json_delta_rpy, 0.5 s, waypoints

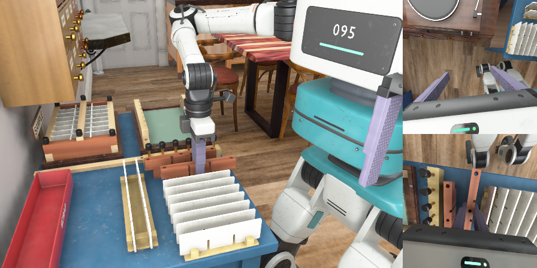R 336 -221 778, 0 0 -100, 24 97 0, 20. L 330 290 1029, 0 0 -100, 0 -100 0, 128. Base. Camera 676 406 1263, -43 -77 -47, -87 49 0

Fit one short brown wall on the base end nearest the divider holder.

{"right": {"position": {"x": -0.6, "y": -7.2, "z": 93.7}, "rotation": {"roll": 0.1, "pitch": -0.2, "yaw": -7.3}, "grip": 0.07}, "left": {"position": {"x": 0.0, "y": -0.1, "z": 0.0}}, "base": {"forward": -0.1, "left": 0.0, "turn_left": 0.0}}
